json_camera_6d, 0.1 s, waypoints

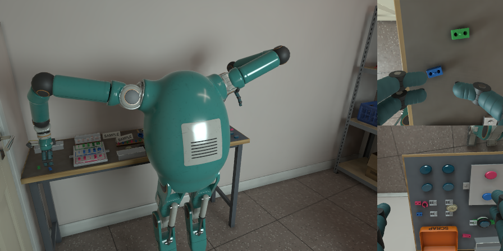R 261 -126 1652, -1 92 38, -92 15 -37, 126, tips 0 -75 146, 12 74 147, -12 74 147. L -700 192 1340, -1 92 39, -34 -37 87, 29, tips 0 23 129, 12 -23 131, -12 -23 131. Base. Camera 722, 1 -93 -38
{"right": {"position": [0.261, -0.126, 1.652], "rotation": [0.399, 0.352, -0.847, -0.917, 0.147, -0.371], "gripper": 0.126, "thumb": [0.000, -0.075, 0.146], "index": [0.012, 0.074, 0.147], "middle": [-0.012, 0.074, 0.147]}, "left": {"position": [-0.700, 0.192, 1.340], "rotation": [-0.942, 0.118, -0.315, -0.336, -0.370, 0.866], "gripper": 0.029, "thumb": [0.000, 0.023, 0.129], "index": [0.012, -0.023, 0.131], "middle": [-0.012, -0.023, 0.131]}, "base": [0.000, 0.000, 0.000]}

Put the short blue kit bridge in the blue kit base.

{"right": {"position": [0.261, -0.126, 1.653], "rotation": [0.398, 0.352, -0.847, -0.917, 0.138, -0.374], "gripper": 0.126, "thumb": [0.000, -0.075, 0.146], "index": [0.012, 0.074, 0.147], "middle": [-0.012, 0.074, 0.147]}, "left": {"position": [-0.706, 0.210, 1.338], "rotation": [-0.938, 0.121, -0.324, -0.345, -0.370, 0.862], "gripper": 0.030, "thumb": [0.000, 0.023, 0.129], "index": [0.012, -0.022, 0.130], "middle": [-0.012, -0.023, 0.131]}, "base": [0.000, 0.000, 0.000]}
